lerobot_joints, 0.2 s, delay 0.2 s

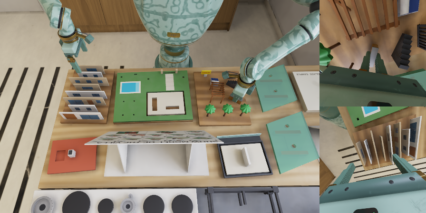R joints 87 83 -97 124 -126 95 -82, 338 -378 189, -1 1 -100, 100 9 -1, 110. L joints 87 59 -126 111 -129 62 -73, 355 315 39, 0 0 -100, -90 44 0, 15. Torso joints 407. Base. Camera 915 48 878, -49 -8 -87, -13 99 -2
{"right_j1.pos": 87.1, "right_j2.pos": 83.1, "right_j3.pos": -96.8, "right_j4.pos": 124.4, "right_j5.pos": -126.3, "right_j6.pos": 94.7, "right_j7.pos": -81.8, "right_grip.pos": 100, "left_j1.pos": 86.8, "left_j2.pos": 59.5, "left_j3.pos": -125.5, "left_j4.pos": 111.4, "left_j5.pos": -128.9, "left_j6.pos": 62.3, "left_j7.pos": -72.6, "left_grip.pos": 14, "t1.pos": 407.2, "forward.pos": 0.0, "left.pos": 0.0, "turn_left.pos": 0.0}

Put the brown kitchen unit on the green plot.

{"right_j1.pos": 87.1, "right_j2.pos": 83.2, "right_j3.pos": -96.8, "right_j4.pos": 124.4, "right_j5.pos": -126.3, "right_j6.pos": 94.7, "right_j7.pos": -81.8, "right_grip.pos": 100, "left_j1.pos": 91.1, "left_j2.pos": 61.8, "left_j3.pos": -125.3, "left_j4.pos": 115.6, "left_j5.pos": -128.9, "left_j6.pos": 67.1, "left_j7.pos": -73.0, "left_grip.pos": 0, "t1.pos": 407.2, "forward.pos": 0.0, "left.pos": -0.1, "turn_left.pos": 0.0}
